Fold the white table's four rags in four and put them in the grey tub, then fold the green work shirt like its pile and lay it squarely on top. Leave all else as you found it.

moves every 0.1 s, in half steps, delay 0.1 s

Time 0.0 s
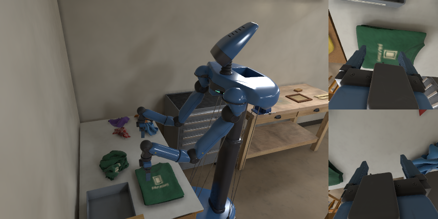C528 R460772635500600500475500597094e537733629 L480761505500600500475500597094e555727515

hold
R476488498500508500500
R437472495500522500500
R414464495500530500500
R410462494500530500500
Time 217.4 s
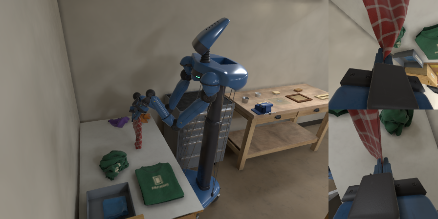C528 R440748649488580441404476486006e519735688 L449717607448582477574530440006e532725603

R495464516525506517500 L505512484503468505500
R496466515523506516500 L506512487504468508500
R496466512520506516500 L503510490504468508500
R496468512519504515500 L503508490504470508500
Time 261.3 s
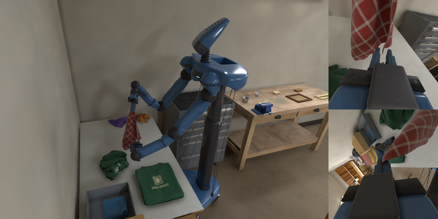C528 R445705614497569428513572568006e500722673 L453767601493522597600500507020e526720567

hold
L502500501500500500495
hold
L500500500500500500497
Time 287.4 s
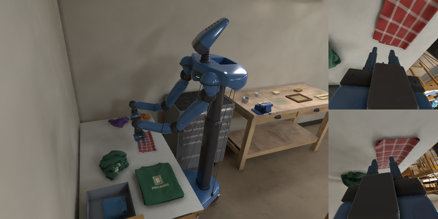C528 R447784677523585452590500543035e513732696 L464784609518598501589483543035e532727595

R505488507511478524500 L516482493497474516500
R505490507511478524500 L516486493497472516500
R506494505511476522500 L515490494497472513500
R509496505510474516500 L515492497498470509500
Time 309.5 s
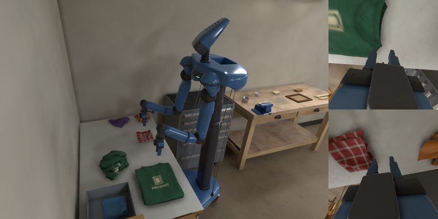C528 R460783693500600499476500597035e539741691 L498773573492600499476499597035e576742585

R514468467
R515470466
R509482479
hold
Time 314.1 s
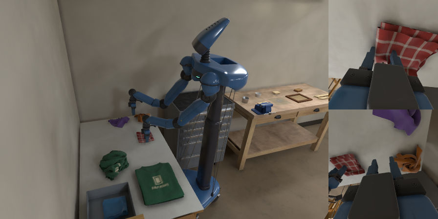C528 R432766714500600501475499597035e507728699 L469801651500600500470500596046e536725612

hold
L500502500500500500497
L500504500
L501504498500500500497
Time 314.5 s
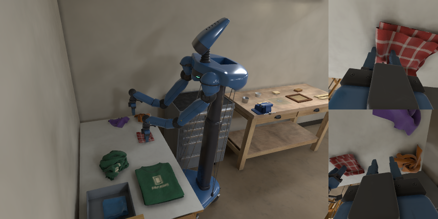C528 R432766714500600501475499597035e507728699 L469801651500600500470500596040e536725612

L501504498
L501504498500500500497
hold
L501506498497500500497
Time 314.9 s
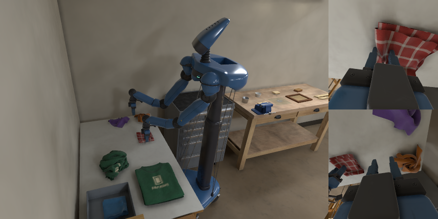C528 R432766714500600501475499597035e507728699 L469801651500600501471499596035e536725612

hold
L503506497498500499497
L503504497
L503504497498500499497
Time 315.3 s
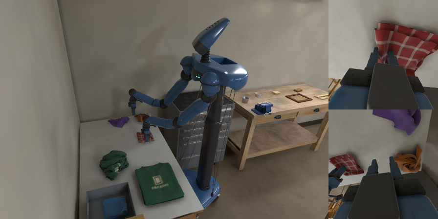C528 R432766714500600501475499597035e507728699 L469801651500600500471500596029e536725612

L501506498
L501506498500500500497
hold
L503506497498500499497
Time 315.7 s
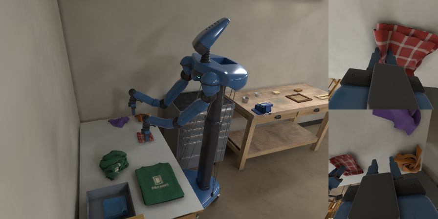C528 R432766714500600501475499597035e507728699 L468801652500600500471500596024e536725612

hold
L503506497498500499497
hold
L503506497498500499497
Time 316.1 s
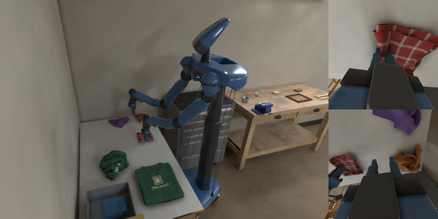C528 R432766714500600501475499597035e507728699 L468801652500600500471499596018e536725612

hold
L503504497498500499497
hold
L503506497498500499497
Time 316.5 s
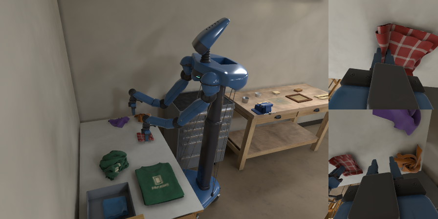C528 R432766714500600501475499597035e507728699 L468801651500600500471500596014e536725612

hold
L501506498
L502506501
L500506503
L501506506
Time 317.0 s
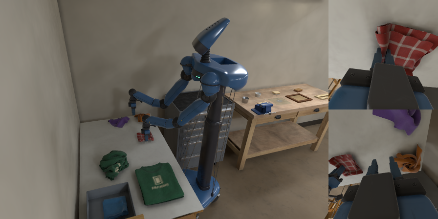C528 R432765714500600501475499597035e507728699 L468801652500600500471500596013e536725613

L499506507
L499506507
L499504507
L499506507
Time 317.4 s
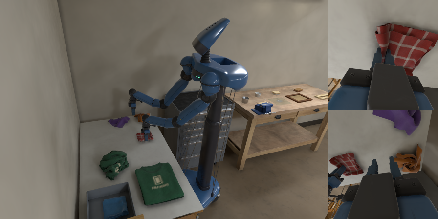C528 R432765713500600501475499597035e507728699 L468801653500600500471500596013e535724614

L499506507
L499506507
L499506507
L499506507
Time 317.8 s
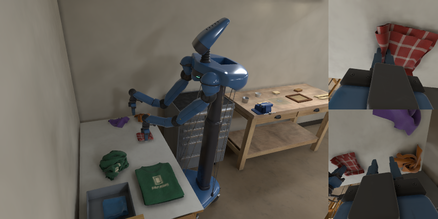C528 R432765714500600501475499597035e507728699 L467801654500600500471500596013e534723615

L501506506
hold
hold
hold
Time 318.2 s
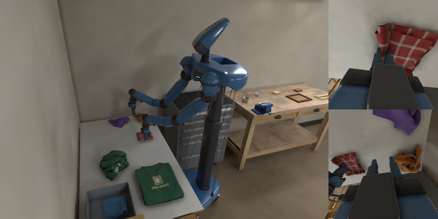C528 R432765714500600501475499597035e507728699 L467801656500600500471500596013e533722616

L501506498500500500495
hold
hold
hold
hold
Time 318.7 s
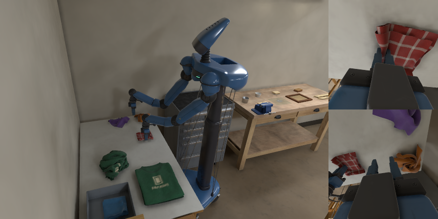C528 R432765714500600501475499597035e507728699 L467801656500600500471500596012e533722615

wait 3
L497478510
L496458520
L495446522500498500504
L497444516
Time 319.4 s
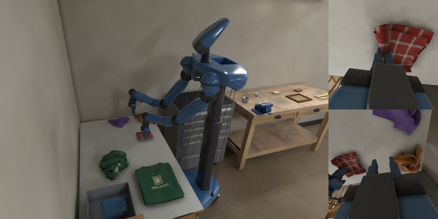C528 R432766714500600501475499597035e507728699 L467796658500600500471500596012e533722616

R501498498 L498444509
R501498498 L500444503
L497446497498500499500
L492446494
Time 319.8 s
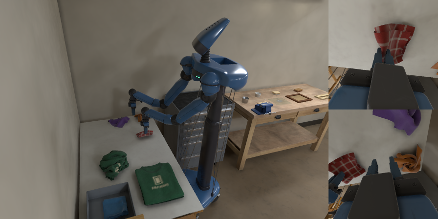C528 R432765714500600501475499597035e507728699 L466784660500600500470500595012e534722617

L489444488
L488446483
L490446477
L490450474
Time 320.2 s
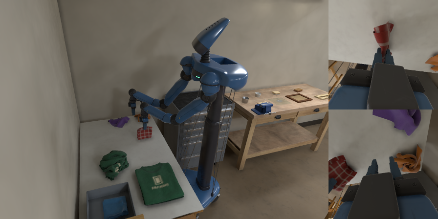C528 R432766714500600501475499597035e507728699 L464772658500600500470500595012e532721616

L493470484
L497490495
hold
hold
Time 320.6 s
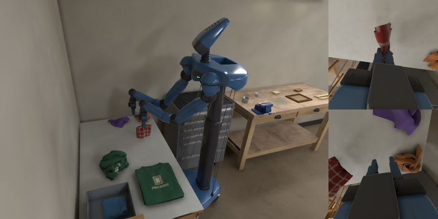C528 R432765713500600501475499597035e507728699 L462765654500600499470501595012e531720615

hold
hold
hold
hold
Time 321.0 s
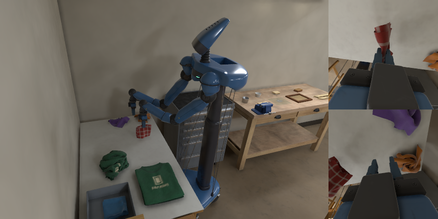C528 R432766714500600501475499597035e507728699 L462765654500600499470501595012e531720615

hold
hold
hold
hold
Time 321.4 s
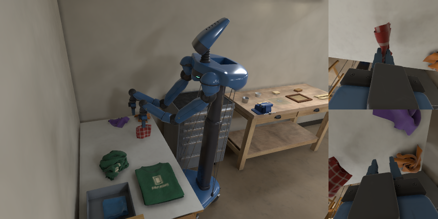C528 R432766713500600501475499597035e507728699 L462765654500600499470501595012e531720615

hold
hold
hold
hold
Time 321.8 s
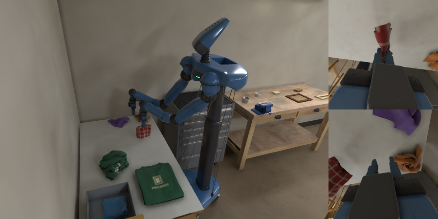C528 R432766713500600501475499597035e507728699 L462765654500600499470501595012e531720615

hold
hold
hold
hold
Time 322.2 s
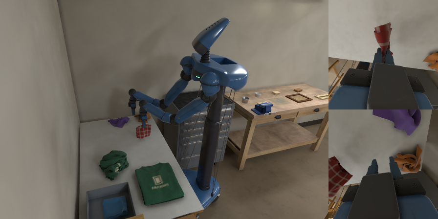C528 R432766714500600501475499597035e507728699 L462765654500600499470501595012e531720615

hold
hold
hold
L497480469
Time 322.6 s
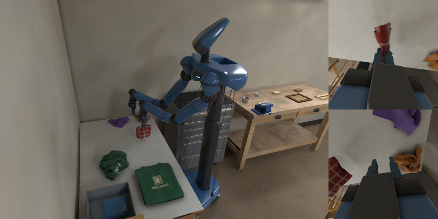C528 R432766713500600501475499597035e507728699 L462765654500600499470501595012e531720615

L489460437502502501500
L484454425505502507500
L484458425504500511500
L482462426504500514500
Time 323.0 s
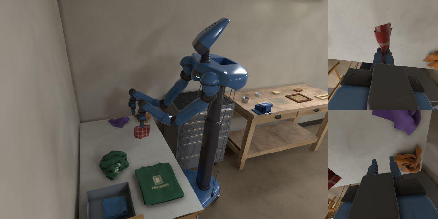C528 R432766714500600501475499597035e507728699 L460757641497600502471497596012e531722610

L479466427504500514500
L477472427503500513500
L475476426501500511500
L475482423499500507500
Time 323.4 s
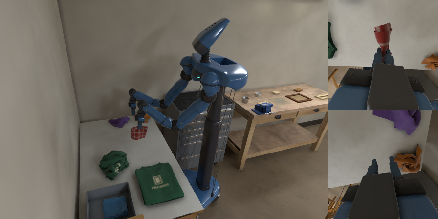C528 R432765714500600501475499597035e507728699 L455750625487599505471492595012e532726602

L475486423497498503500
L473486422496498502500
L472486420
L470488422497498500500
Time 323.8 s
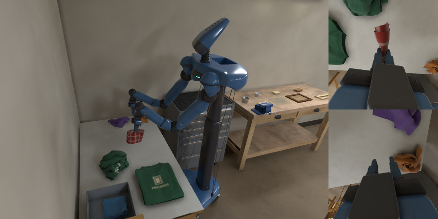C528 R432765713500600501475499597035e507728699 L449747607484599503471492595012e530725595

L470490422496498499500
L469492421495498496500
L468492422496498492500
L469492424499500489500
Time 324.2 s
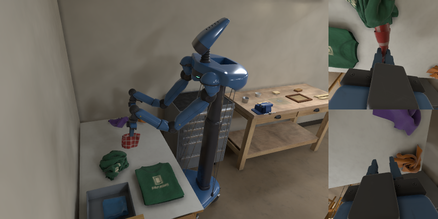C528 R432765713500600501475499597035e507728699 L442745590487599501469495595012e524721588

L471494425499500486500
L469494424499500486500
L468494425500500487500
L465494425501500493500
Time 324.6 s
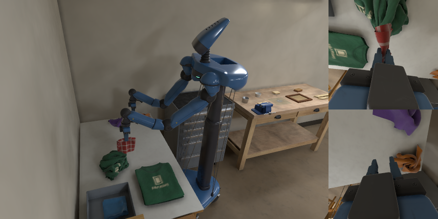C528 R432766713500600501475499597035e507728699 L435744573497600500469499595012e514711581

L462494426500500497500
L460496426
L462496433
L476498460
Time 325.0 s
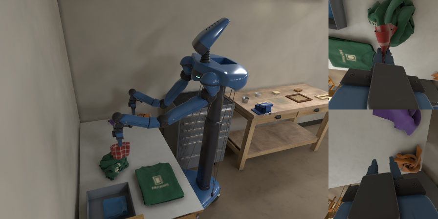C528 R432766713500600501475499597035e507728699 L427743556501600501469500595012e505698572

L492498488
hold
hold
hold
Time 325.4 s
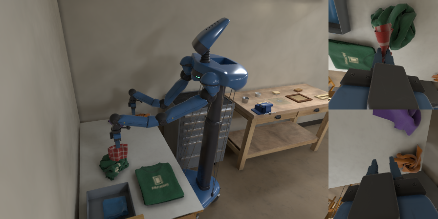C528 R432766713500600501475499597035e507728699 L425743553500600500469500595012e503692569

hold
B500501500
B502508500
B505520500
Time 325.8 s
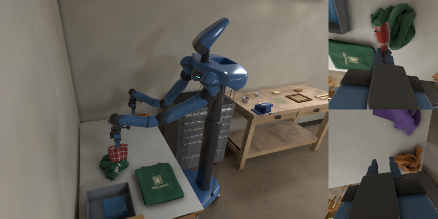C528 R432766713500600501475500597035e507728699 L425743553500600500469500595012e503692569

B507532500
B509542500
B512550500
B513557499
